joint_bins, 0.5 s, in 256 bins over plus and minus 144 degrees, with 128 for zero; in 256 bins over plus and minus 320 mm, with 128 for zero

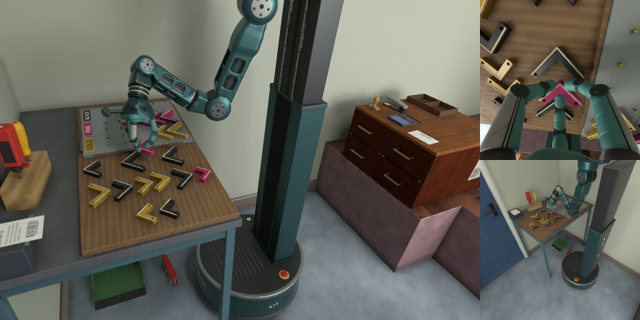R joints 12 14 113 45 -104 128, 464 13 937, 5 10 -99, -48 -87 -11, 17, tips 0 -17 152, 15 9 152, -15 8 153. Torso joints 720. Base. Camera 559 945 1487, -37 -75 -55, -91 40 6

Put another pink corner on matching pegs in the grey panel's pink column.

142 137 113 132 123 116 4 128 128 128 128 128 128 128 128 128 128 128 128 128
